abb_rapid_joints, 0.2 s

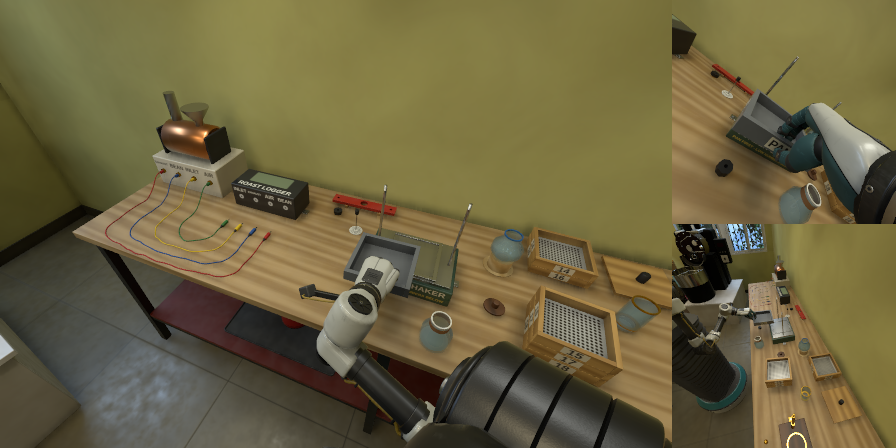R joints -15 16 118 -48 -82 70, 333 -438 161, 15 -46 -87, 37 -79 49, 9, tips 16 34 124, 24 57 126, 6 58 126, -10 43 56, -22 41 51. Torso joints 399. Base. Head -42 40. Camera 59 -61 730, 56 -51 -65, -67 -74 1
MoveAbsJ [-14.8,15.7,118.0,-48.1,-81.6,70.3], vmax, fine, tool0;
g_MoveTo 8.5;
Set_thumb [15.6,34.2,124.1];
Set_index [24.5,57.2,125.7];
Set_middle [5.9,58.2,125.6];
Set_ring [-10.3,43.0,56.1];
Set_little [-21.9,41.4,51.3];
Set_torso [398.8];
Set_base [0.0,0.0,0.0];
Set_head [-42.0,40.0];

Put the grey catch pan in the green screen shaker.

MoveAbsJ [-22.1,27.0,119.7,-41.2,-84.1,78.9], vmax, fine, tool0;
g_MoveTo 0.0;
Set_thumb [19.5,51.2,118.1];
Set_index [22.2,47.1,121.8];
Set_middle [5.4,47.8,120.1];
Set_ring [-10.7,42.5,55.6];
Set_little [-21.1,40.6,52.1];
